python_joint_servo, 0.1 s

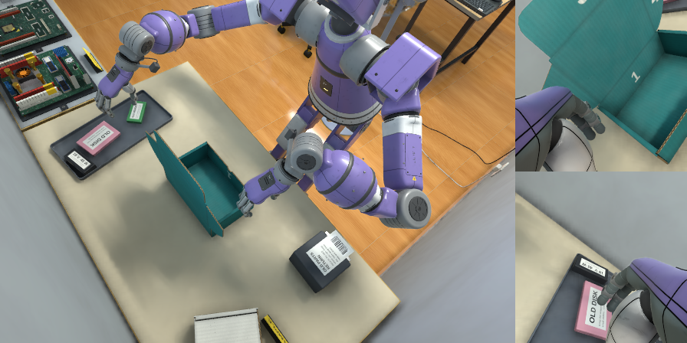R joints 61 50 -21 95 47 -78 18, 576 -346 123, 0 0 -100, 100 -1 0, 60, tips 15 9 125, 21 84 125, 4 85 125, -12 85 121. L joints 75 50 -45 125 56 -91 35, 461 162 159, -8 9 -99, -92 37 11, 61, tips 15 -9 124, 21 -85 126, 4 -85 125, -13 -85 122. Torso joints 454. Base. Camera 768 378 960, -39 -31 -87, -75 65 10
right.servo_j([1.065, 0.868, -0.373, 1.652, 0.816, -1.358, 0.321])
right.gripper.move(0.060)
right.move_thumb(0.015, 0.009, 0.125)
right.move_index(0.021, 0.084, 0.125)
right.move_middle(0.004, 0.085, 0.125)
right.move_ring(-0.012, 0.085, 0.121)
left.servo_j([1.312, 0.877, -0.786, 2.188, 0.970, -1.596, 0.613])
left.gripper.move(0.061)
left.move_thumb(0.015, -0.009, 0.124)
left.move_index(0.021, -0.085, 0.126)
left.move_middle(0.004, -0.085, 0.125)
left.move_ring(-0.013, -0.085, 0.122)
torso.move(0.454)
base.move(0.000, 0.000, 0.000)

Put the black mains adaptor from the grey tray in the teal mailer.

right.servo_j([1.065, 0.867, -0.374, 1.653, 0.814, -1.359, 0.322])
right.move_middle(0.004, 0.084, 0.125)
left.servo_j([1.311, 0.879, -0.786, 2.185, 0.972, -1.595, 0.611])
left.move_middle(0.004, -0.084, 0.125)
base.move(0.011, -0.031, 0.066)
